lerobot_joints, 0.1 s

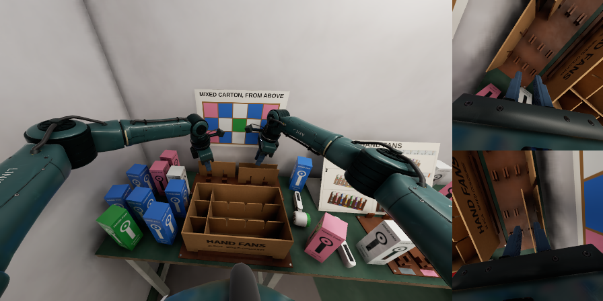R joints 82 11 -81 44 -93 80 -61, 634 -87 153, 6 21 -98, 100 2 7, 24. L joints 91 26 -102 74 90 -69 -15, 587 128 148, 17 -7 -98, -89 -44 -12, 24. Torso joints 418. Base. Head 5 36. Camera 116 8 575, 81 7 -59, 9 -100 0
{"right_j1.pos": 81.5, "right_j2.pos": 11.4, "right_j3.pos": -80.7, "right_j4.pos": 43.7, "right_j5.pos": -93.0, "right_j6.pos": 79.8, "right_j7.pos": -60.6, "right_grip.pos": 22, "left_j1.pos": 91.2, "left_j2.pos": 25.9, "left_j3.pos": -102.3, "left_j4.pos": 74.0, "left_j5.pos": 89.7, "left_j6.pos": -69.2, "left_j7.pos": -15.3, "left_grip.pos": 22, "t1.pos": 417.8, "forward.pos": 0.0, "left.pos": 0.0, "turn_left.pos": 0.0, "pan.pos": 5.0, "tilt.pos": 36.1}

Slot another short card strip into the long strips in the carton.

{"right_j1.pos": 81.5, "right_j2.pos": 11.3, "right_j3.pos": -80.7, "right_j4.pos": 43.6, "right_j5.pos": -93.0, "right_j6.pos": 79.8, "right_j7.pos": -60.6, "right_grip.pos": 22, "left_j1.pos": 89.8, "left_j2.pos": 25.5, "left_j3.pos": -101.0, "left_j4.pos": 69.9, "left_j5.pos": 89.4, "left_j6.pos": -66.7, "left_j7.pos": -27.5, "left_grip.pos": 22, "t1.pos": 417.8, "forward.pos": -0.1, "left.pos": -0.1, "turn_left.pos": 0.0, "pan.pos": 5.0, "tilt.pos": 36.1}
